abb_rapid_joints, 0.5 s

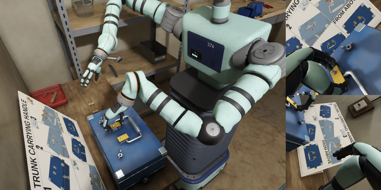R joints 109 90 -117 124 19 -28 85, 543 -263 187, 42 -2 -91, 75 57 33, 81, tips 13 -10 103, 18 86 105, 3 89 105. L joints 70 20 -50 93 64 -116 102, 555 -17 127, -1 3 -100, -100 5 1, 36, tips 13 -14 104, 20 -63 105, 5 -63 105. Torso joints 192. Base. Camera 729 442 690, -42 -63 -65, -82 57 -2
T_ROB_R: MoveAbsJ [108.9,90.0,-117.4,123.6,18.5,-27.6,85.1], vmax, fine, tool0;
T_ROB_R: g_MoveTo 80.6;
T_ROB_R: Set_thumb [13.1,-10.3,103.3];
T_ROB_R: Set_index [17.7,86.4,105.1];
T_ROB_R: Set_middle [3.2,89.5,105.5];
T_ROB_L: MoveAbsJ [69.6,20.0,-50.1,93.4,63.9,-115.7,101.6], vmax, fine, tool0;
T_ROB_L: g_MoveTo 35.8;
T_ROB_L: Set_thumb [12.9,-14.3,104.5];
T_ROB_L: Set_index [20.5,-62.6,105.1];
T_ROB_L: Set_middle [5.0,-62.8,105.3];
Set_torso [192.4];
Set_base [0.0,0.0,0.0];

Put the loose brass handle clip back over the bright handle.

T_ROB_R: Set_thumb [13.2,-10.6,103.5];
T_ROB_R: Set_index [17.7,88.4,104.9];
T_ROB_R: Set_middle [3.2,89.5,105.4];
T_ROB_L: g_MoveTo 51.7;
T_ROB_L: Set_thumb [13.1,-6.7,104.5];
T_ROB_L: Set_index [20.5,-71.5,105.1];
T_ROB_L: Set_middle [5.1,-71.8,105.4];
Set_base [0.0,0.1,0.0];
